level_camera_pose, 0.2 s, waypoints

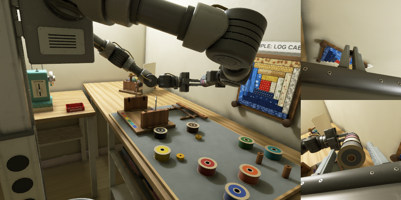R 305 160 877, -2 24 97, 100 0 2, 76. L 301 224 1054, 100 0 2, -1 -94 34, 8. Base. Camera 1206, 1 31 95, 100 -4 0
R576540469498524597600500502076 L575556513600500502499406534008 B500500500

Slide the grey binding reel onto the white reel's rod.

L575556513600500503499406534000
